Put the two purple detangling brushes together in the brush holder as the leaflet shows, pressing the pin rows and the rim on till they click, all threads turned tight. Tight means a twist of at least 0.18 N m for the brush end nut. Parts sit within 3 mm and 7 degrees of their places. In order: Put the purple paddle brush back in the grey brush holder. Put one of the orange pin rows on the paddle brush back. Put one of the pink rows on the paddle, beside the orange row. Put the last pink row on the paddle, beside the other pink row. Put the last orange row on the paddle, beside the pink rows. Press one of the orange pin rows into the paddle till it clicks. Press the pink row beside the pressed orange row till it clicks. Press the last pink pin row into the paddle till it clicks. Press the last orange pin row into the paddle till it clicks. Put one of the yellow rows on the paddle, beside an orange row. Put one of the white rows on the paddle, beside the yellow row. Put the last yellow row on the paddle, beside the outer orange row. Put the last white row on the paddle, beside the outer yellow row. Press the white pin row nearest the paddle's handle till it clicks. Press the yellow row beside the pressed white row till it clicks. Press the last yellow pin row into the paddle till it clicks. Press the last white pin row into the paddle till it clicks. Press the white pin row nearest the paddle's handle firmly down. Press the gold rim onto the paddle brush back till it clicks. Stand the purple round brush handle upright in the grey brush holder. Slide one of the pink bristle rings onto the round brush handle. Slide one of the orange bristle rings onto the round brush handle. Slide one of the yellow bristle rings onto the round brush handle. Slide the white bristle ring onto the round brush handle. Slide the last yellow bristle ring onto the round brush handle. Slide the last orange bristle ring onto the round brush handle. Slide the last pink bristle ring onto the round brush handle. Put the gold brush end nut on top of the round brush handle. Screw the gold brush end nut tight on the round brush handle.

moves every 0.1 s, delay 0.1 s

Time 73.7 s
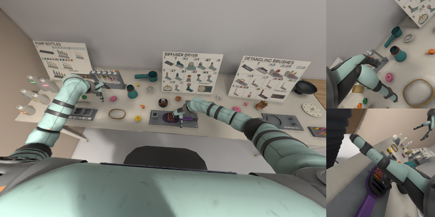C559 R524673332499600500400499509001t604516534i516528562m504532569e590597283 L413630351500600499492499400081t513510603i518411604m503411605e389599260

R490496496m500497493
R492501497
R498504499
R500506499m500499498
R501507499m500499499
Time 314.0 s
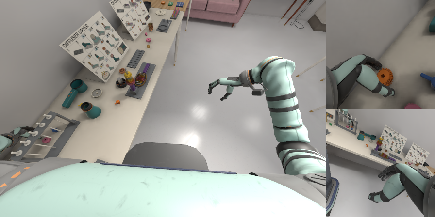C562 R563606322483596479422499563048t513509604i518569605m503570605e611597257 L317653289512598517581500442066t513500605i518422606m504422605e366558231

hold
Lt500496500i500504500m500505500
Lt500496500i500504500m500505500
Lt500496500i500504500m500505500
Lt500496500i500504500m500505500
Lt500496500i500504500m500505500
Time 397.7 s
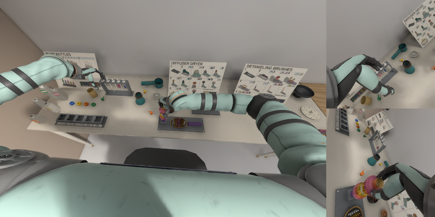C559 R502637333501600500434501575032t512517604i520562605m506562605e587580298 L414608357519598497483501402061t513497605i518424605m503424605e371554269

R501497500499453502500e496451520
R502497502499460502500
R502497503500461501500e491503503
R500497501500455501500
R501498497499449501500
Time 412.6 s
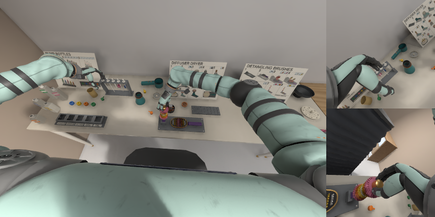C559 R502636333499600499426499433019t513524604i520555605m505556605e571571307 L414608357519598497483501402061t513497605i518424605m503424605e371554269

R501499498500525500500t502518494i499490497m499489496
R502499499501544499500e536494494
R502499499501552499500
R502499499501552501500
R501499498500547502500
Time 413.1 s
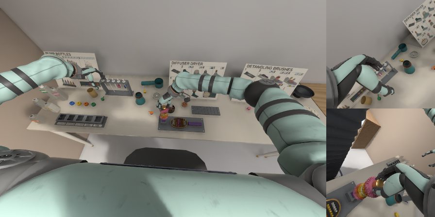C559 R502636334501600500402501483018t513524604i521553605m505556605e583568305 L414608357519598497483501402061t513497605i518424605m503424605e371554269

R500500496499540502500e512499496
R499500497500541501500e511531486
R501499499501548500500
R502499500501552500500
R501499500502554500500
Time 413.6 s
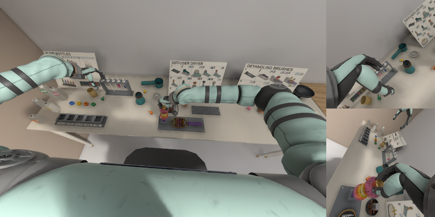C559 R502636333500600499423501563017t513524604i521553605m505556605e590573300 L414608357519598497483501402061t513497605i518424605m503424605e371554269

R500499500502554500500
R500499500501554499500
R500499499501554499500
R500499498501553499500
R501499498501543498500e451529477
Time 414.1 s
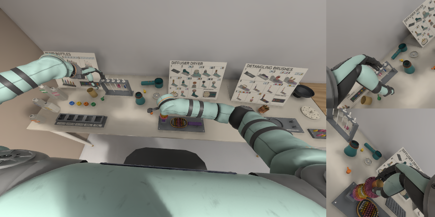C559 R502636334499600500514500599017t513524604i521553605m505556605e573594293 L414608357519598497483501402061t513497605i518424605m503424605e371554269

R501499497501522498500
hold
hold
hold
hold
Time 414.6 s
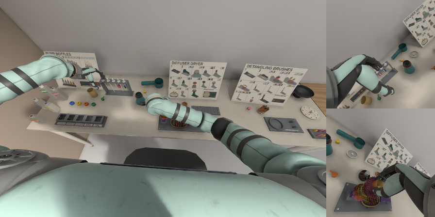C559 R502636333500600501550499586017t512524604i521553605m505556605e561602287 L415608357519598497483501402061t513497605i518424605m503424605e372554269

Rt502514496i498494498m500492497
Rt501504499i500498499m500498499
Rt500499500i500501500m500501500
Rt500499500i500501500m500501500
Rt500498500i500502500m500502500
Rt500498500i500502500m500502500
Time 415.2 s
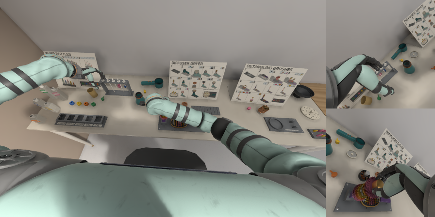C559 R502636333501600501550499586021t512522604i521555605m505558605e560602287 L414608357519598497483501402061t513497605i518424605m503424605e371554269

Rt501495500i500506500m500505500
Rm500504500
R501498499m500502500
hold
R501498499500495500500
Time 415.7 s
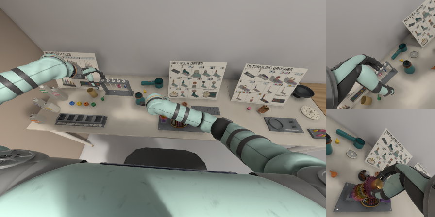C559 R502636333501600501550499586031t513518604i521561605m505562605e560602287 L414608357519598497483501402061t513497605i518424605m503424605e371554269

R501499499500476500500
R501499499500457501500
R502499499499448501500
R503498499499446500500e546460517
R502498499499446501500
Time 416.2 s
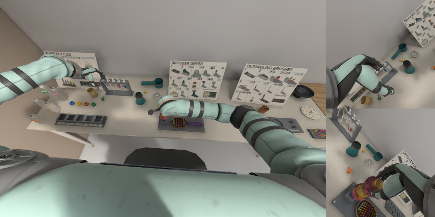C559 R502637333501600501488499599032t513517604i521561605m505562605e576591295 L414608357519598497483501402061t513497605i518424605m503424605e371554269

R501498499499446501500
R500498498499446501500
R501499498499448501500i499501500
R501498500499453502500e493450521
R502498502499460501500e487466516
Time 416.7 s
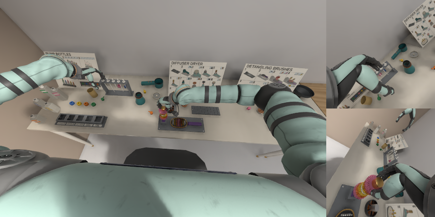C559 R502637333501600500410500543032t513517604i520562605m505561605e589570302 L414608357519598497483501402061t513497605i518424605m503424605e371554269

R502498503500461500500e490506502
R501498500499454500500
R501498498498449501500
R500498498499447502500
R499498498499455501500
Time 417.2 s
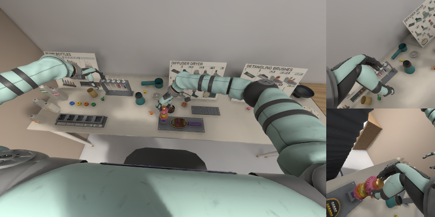C559 R502637334500600500409500460032t513517604i520562605m505562605e581570305 L414608357519598497483501402061t513497605i518424605m503424605e371554269

R499498498500475500500
hold
hold
hold
R502499499
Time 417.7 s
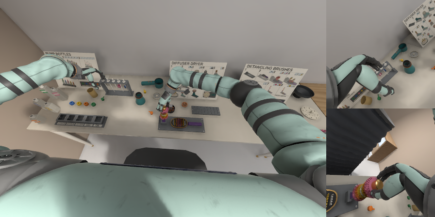C559 R502636333499600499426499433032t513517604i520562605m505562605e571572306 L414608357519598497483501402061t513497605i518424605m503424605e371554269

Rt500502500m500499500
Rt500505500i500496500m500495500
hold
Rt500504500m500495500
Rt500504500i500496500m500495500
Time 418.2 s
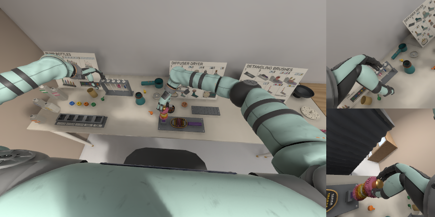C559 R502636333499600499426499433025t513521604i520559605m505558605e571572306 L414608357519598497483501402061t513497605i518424605m503424605e371554269

Rt500499500m500497500
Ri500496500m500501500
Ri500496501
Ri500496500
Rt501510498i500497499m500494498
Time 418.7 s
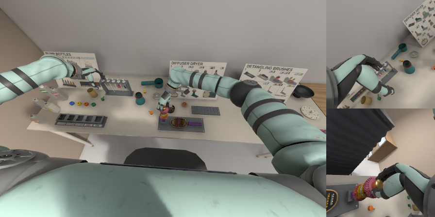C559 R502636333499600499426499433024t513520605i520555606m505557606e570572307 L414608357519598497483501402061t513497605i518424605m503424605e371554269

Rt502523493i499492497m500488496
Rt503533487i498487495m499484494
R501498499500501500500t503529488m499487494
R501498499500518500500t502521493i498488496m500489496
R502499499500540500500
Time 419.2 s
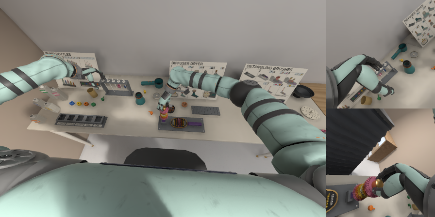C559 R502636333500600499423499436018t513524604i520555605m504554605e571572306 L414608357519598497483501402061t513497605i518424605m503424605e371554269

R503499498500551500500t503524491i498487495m500488495e540489494
R503499498501553500500t505527489i498486495m499486494
R502499499501549500500t507530487i498485494m499484493
R500499497500542501500e511492498
R499499496499540501500e513525487
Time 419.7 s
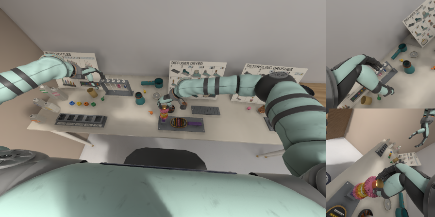C559 R502636334501600500402501521018t510524604i520554605m505554605e586563306 L414608357519598497483501402061t513497605i518424605m503424605e371554269

R501499498500546501500e509542481
R502499500501552500500
R502499500502554500500
R501498500502555500500t510530487
R500498500502555500500
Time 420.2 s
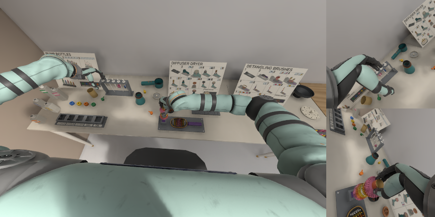C559 R502637333499600499457500590017t509524604i521553605m505554605e587581298 L414608357519598497483501402061t513497605i518424605m503424605e371554269

R500499499501554499500
R501498499501554499500e448536482
R501498498501549499500
R501498498501529498500t512530486i497485494m499484492
R502498498
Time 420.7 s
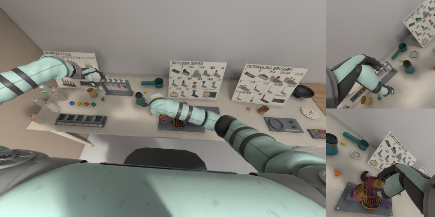C559 R502636333499600500547501588017t508524604i521553605m505554605e564600288 L414608357519598497483501402061t513497605i518424605m503424605e372554269

R503498498501502499500
hold
Rt513530486
Rt513529488
Rt507515496i498493498m501493497
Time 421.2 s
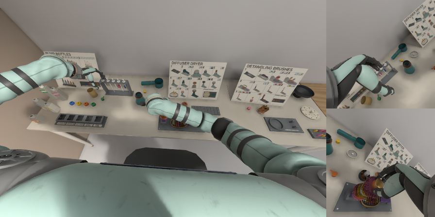C559 R502636333500600500550499587017t510524604i522553605m503554605e561602287 L414608357519598497483501402061t513497605i518424605m503424605e371554269

R501498499t499500500i499500500m500501500
Rt499499500i500501500
Rt499499500i500501500m499502500
Rt500499500i500502500m500502500
Rt501498500i500503500m500503500
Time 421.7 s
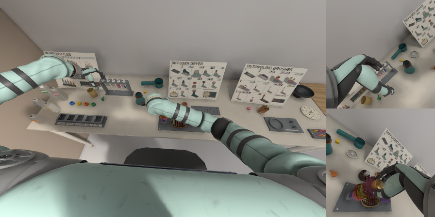C559 R502636333501600501550499586022t508521604i522555605m503556605e560602287 L414608357519598497483501402061t513497605i518424605m503424605e371554269

Rt503494500i500507500m501505500
Rt503495500i499506500m501504500
Rt503497500i499503500
Ri499501500m501501500
R501498499500487500500i499500500
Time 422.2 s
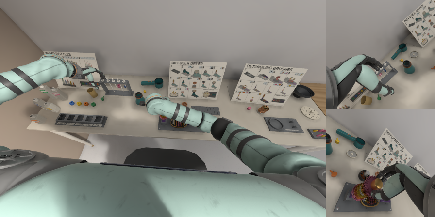C559 R502636333501600501550499586032t512516604i521562605m504561605e560602287 L414608357519598497483501402061t513497605i518424605m503424605e371554269

R501499500500465501500
R502499499500452501500e551462526
R502498499500448500500
R502498499499447500500
R501498498499447501500
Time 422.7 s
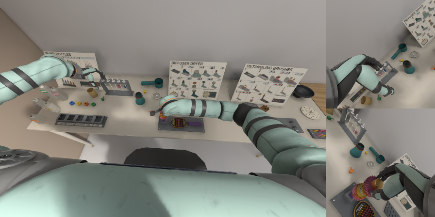C559 R502637333501600501479499598033t512516604i520562605m505561605e578589296 L414608357519598497483501402061t513497605i518424605m503424605e371554269

R501498498499447501500
R501499498498447501500e515456515
R501498499498451501500e501450520
R502498501499458502500
R502498502500464502500m501502501
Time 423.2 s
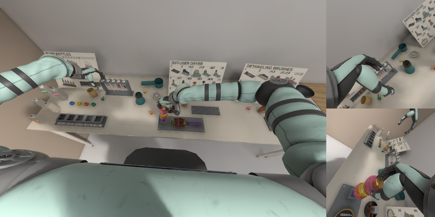C559 R502636333501600500408501539032t512516604i520562605m505560605e589567303 L414608357519598497483501402061t513497605i518424605m503424605e371554269

R501497501500477501500m501502501
R501497499499491501500
hold
hold
hold
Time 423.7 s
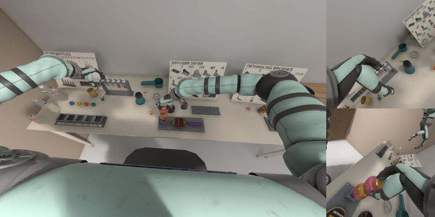C559 R502636333499600500401499512033t512516604i520562605m506562606e586562306 L414608357519598497483501402061t513497605i518424605m503424605e371554269

hold
R500499499
R499498499
R500498499
hold
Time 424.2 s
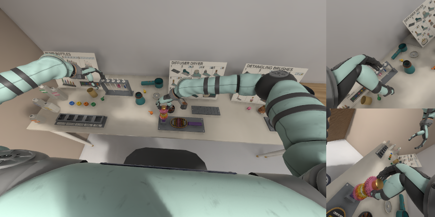C559 R502636333499600499401499512033t512516604i520562605m506562606e586562306 L414608357519598497483501402061t513497605i518424605m503424605e371554269

hold
Rt501504500i500496500m500495500
Rt501505500m500494500
Ri500496500m500494500
Rt500504500i500495500m500494499
Rt500504500m500494499
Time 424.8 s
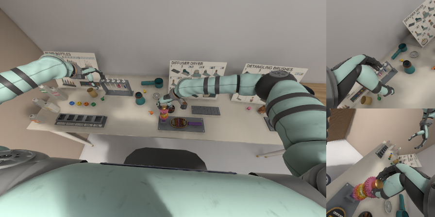C559 R502636333499600499401499512024t513521604i520558605m506556606e586562306 L414608357519598497483501402061t513497605i518424605m503424605e371554269

Rt500499500i500495500m500499500
Ri500497500
Rt501511498i499496499m499495498
Rt502524492i499492497m499489495
Rt502525492i498491497m499489495
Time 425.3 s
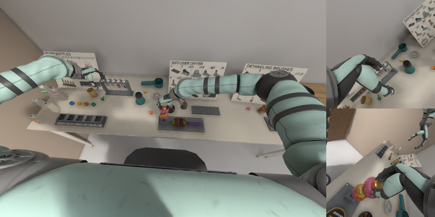C559 R502636333499600499401499512020t513521604i520554605m505554605e586562306 L414608357519598497483501402061t513497605i518424605m503424605e371554269

R501499499501506500500i498489496m499489495
R501499498500520499500e503498499
R501499497499532500500e510522490
R501499497500541500500t504524491i499488496m500488495e511542482
R502499499501547500500t507527490i498487496m500486494
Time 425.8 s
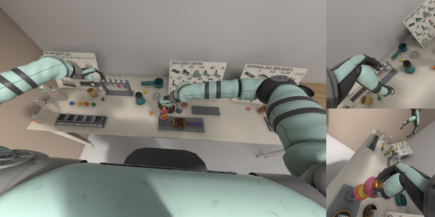C559 R502636333500600499411500545017t508524604i520553605m505554605e589565304 L414608357519598497483501402061t513497605i518424605m503424605e371554269

R502499501502550500500t511530487i498486495m500483492
R501498500502550500500t514530487
R501498500502536500500t516530487m498482492
R501498500501516499500t518529487
R502498499
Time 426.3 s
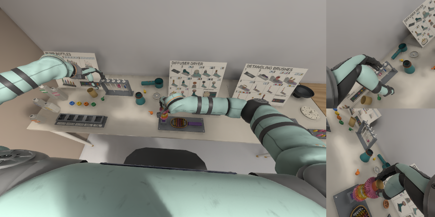C559 R502636333499600501467499594015t502525603i521551604m505555606e584584297 L414608357519598497483501402061t513497605i518424605m503424605e372554269

Rt519529487i496487495
Ri495485494m502485493
hold
Rt512519494i496488496m501491496
R500498498t499500500i501498499m498503501
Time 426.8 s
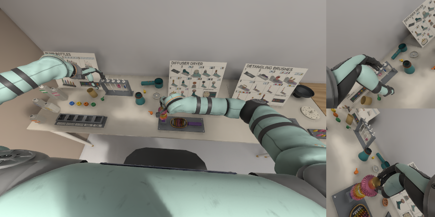C559 R502636333500600501468499595004t509531602i520553605m505542601e583585297 L414608357519598497483501402061t513497605i518424605m503424605e371554269

Rt496495501i502500500m498511505
Rt496494501i501501500m498510504
Rt498495500i501502500m499507502
Rt499496500i501502500m499505501
Rt502493500i500506500m500508500
